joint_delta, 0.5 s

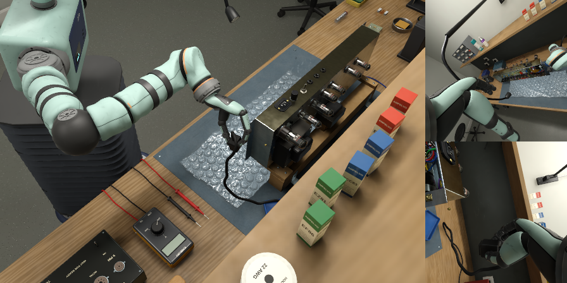R joints 101 85 -83 112 81 -117 102, 541 -425 290, 8 -62 -78, 86 -35 37, 17, tips 12 24 104, 17 54 104, 4 53 106. L joints 170 32 -97 56 -98 126 -167, 340 -47 601, 0 0 -100, -100 0 0, 81, tips 13 10 103, 18 -89 104, 3 -89 105. Torso joints 245. Camera 474 -966 1021, 2 59 -80, 100 -3 0

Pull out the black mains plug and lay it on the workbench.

R371570428618292540737485t502522492i500489496m500490496 L497502501503500497502500
